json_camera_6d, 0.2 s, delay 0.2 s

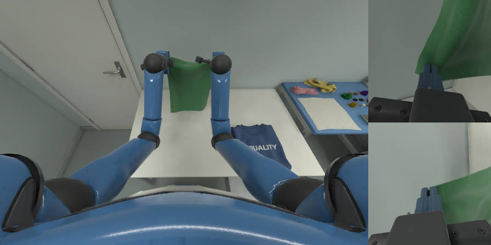R 168 -324 661, 13 -47 87, 0 88 48, 4. L -83 -326 660, 13 -47 87, 0 88 47, 2. Base. Head 0 57. Camera 1632, 0 -54 -84
{"right": {"position": [0.168, -0.324, 0.661], "rotation": [0.992, 0.059, -0.115, 0.003, 0.878, 0.479], "gripper": 0.004}, "left": {"position": [-0.083, -0.326, 0.660], "rotation": [0.991, 0.060, -0.119, 0.004, 0.880, 0.474], "gripper": 0.002}, "base": [0.000, 0.000, 0.000], "head": [0.000, 1.000]}

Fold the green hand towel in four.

{"right": {"position": [0.167, -0.307, 0.673], "rotation": [0.991, 0.060, -0.119, 0.000, 0.894, 0.448], "gripper": 0.000}, "left": {"position": [-0.085, -0.308, 0.671], "rotation": [0.991, 0.056, -0.122, 0.005, 0.894, 0.447], "gripper": 0.000}, "base": [0.000, 0.000, 0.000], "head": [0.003, 1.000]}
